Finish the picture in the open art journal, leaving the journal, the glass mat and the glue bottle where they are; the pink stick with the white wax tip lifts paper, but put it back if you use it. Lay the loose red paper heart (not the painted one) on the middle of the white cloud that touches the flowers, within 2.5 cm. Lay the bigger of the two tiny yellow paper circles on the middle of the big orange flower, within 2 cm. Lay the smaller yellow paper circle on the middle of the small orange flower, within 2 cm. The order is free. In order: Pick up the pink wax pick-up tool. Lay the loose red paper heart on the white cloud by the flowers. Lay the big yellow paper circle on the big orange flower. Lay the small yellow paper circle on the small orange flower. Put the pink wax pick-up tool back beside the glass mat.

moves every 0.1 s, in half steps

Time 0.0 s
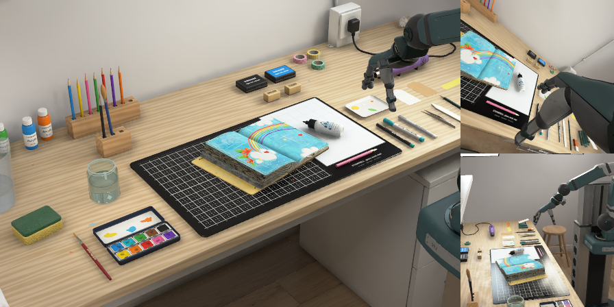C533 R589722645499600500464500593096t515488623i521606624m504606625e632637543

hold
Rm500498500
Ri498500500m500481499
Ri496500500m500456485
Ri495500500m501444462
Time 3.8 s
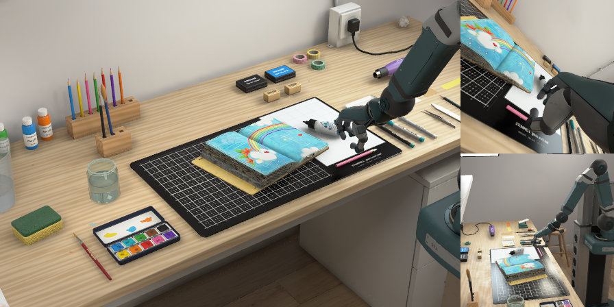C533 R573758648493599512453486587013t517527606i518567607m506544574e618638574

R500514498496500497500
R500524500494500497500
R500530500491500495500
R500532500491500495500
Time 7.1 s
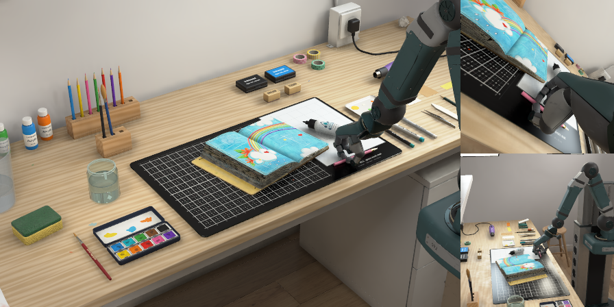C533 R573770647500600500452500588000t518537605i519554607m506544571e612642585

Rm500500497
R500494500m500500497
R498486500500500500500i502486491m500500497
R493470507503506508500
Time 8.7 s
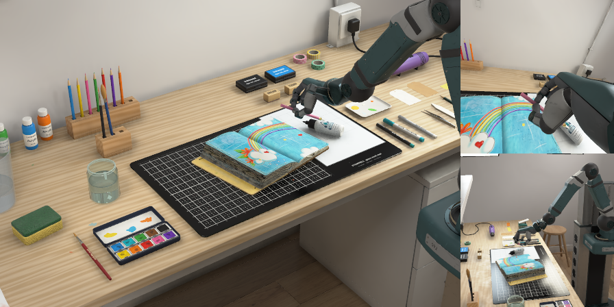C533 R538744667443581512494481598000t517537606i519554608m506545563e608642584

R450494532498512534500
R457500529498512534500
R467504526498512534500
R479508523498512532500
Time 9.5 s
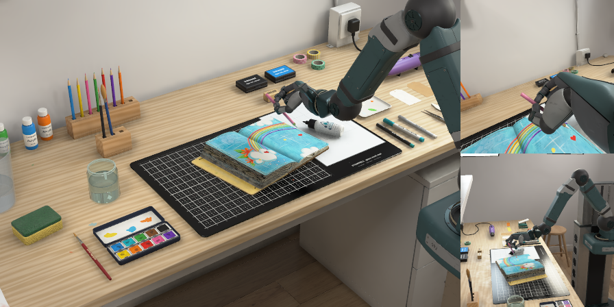C533 R528745676419555521516486598000t517537606i519554608m506545563e598650596

Rt503513493i503485489
hold
hold
R505502491
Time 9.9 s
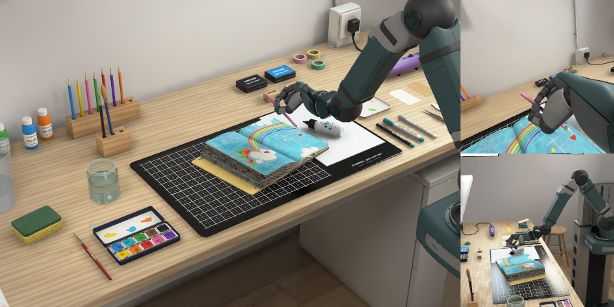C533 R529745676418554521516487598000t518537606i519554608m506545563e598651596

R510506483
R510508483
R505510491
R501510496
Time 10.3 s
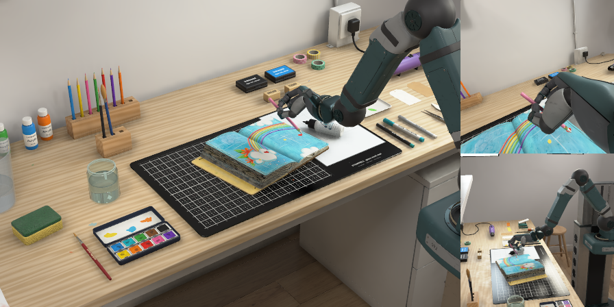C533 R530747673418554521516487598000t518537606i519554608m506545563e598651596

R500510498
hold
hold
R498494500
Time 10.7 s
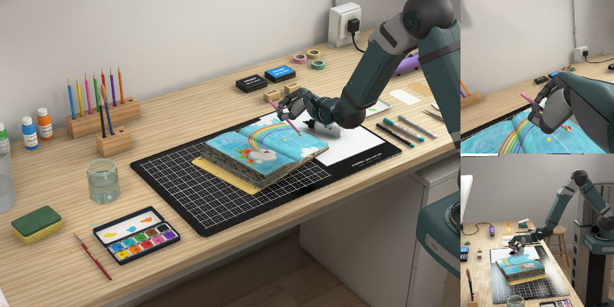C533 R530748673418554521516487598000t518537606i519554608m506545563e598651597

R498486502
R498482502
R498482502
R498488500
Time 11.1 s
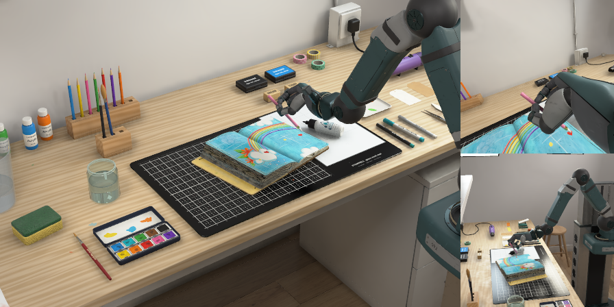C533 R530745673418554521516487598000t518537606i519554608m506545563e599650595

R500494500500500500500
hold
hold
hold
R499504506
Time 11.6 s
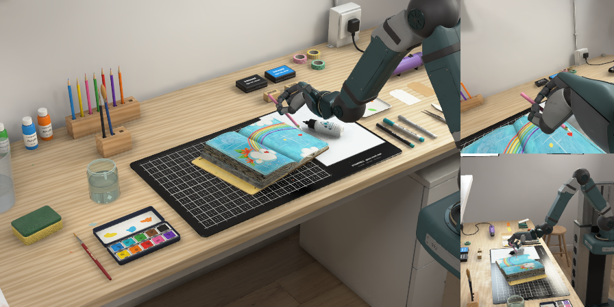C533 R530744673418554521516487598000t518537606i519554608m506545563e599649594

R498510512
R499514512500502500500t501513493i504485488
R501516508
R500516504
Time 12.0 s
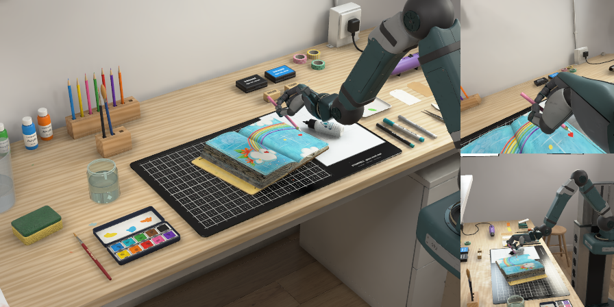C533 R530747675418554521517487598000t518537606i519554608m506545563e598651597

R500518502
R500512500
R500502500
R498492500
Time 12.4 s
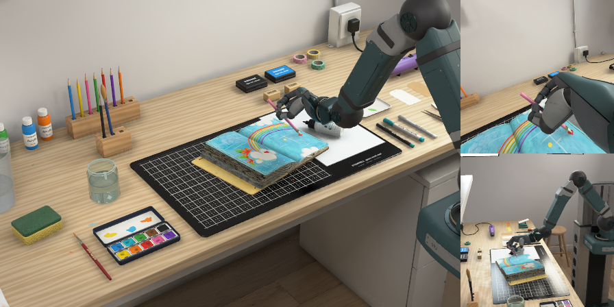C533 R530749676418554522517487598000t518537606i519554608m506545563e597653598

R498486500
R498482502
R498482502
R498488502500500500500
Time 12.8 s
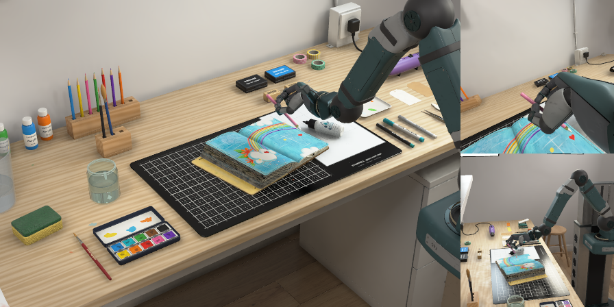C533 R529746676418554521517487598000t518537606i519554608m506545563e598651597

R498494500
R500496500
hold
hold
hold
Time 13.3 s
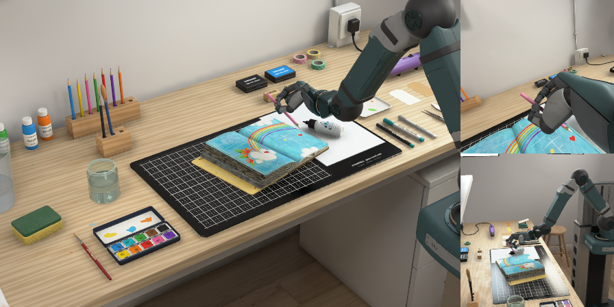C533 R529745676418554521517487598000t518537606i519554608m506545563e598651596

R500510496
R501518494
R501522496
R502522498
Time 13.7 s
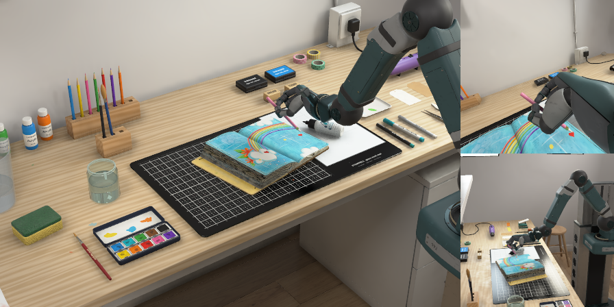C533 R529747675418554521517487598000t518537606i519554608m506545563e597652598

R500514500
R500504500
R500492500
R498484500
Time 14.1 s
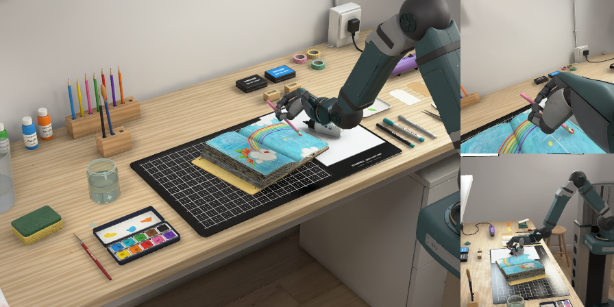C533 R529749675418554521517487598000t518537606i519554608m506545563e597653598

R496480502
R496480502
R498486502
R500494500500500500500
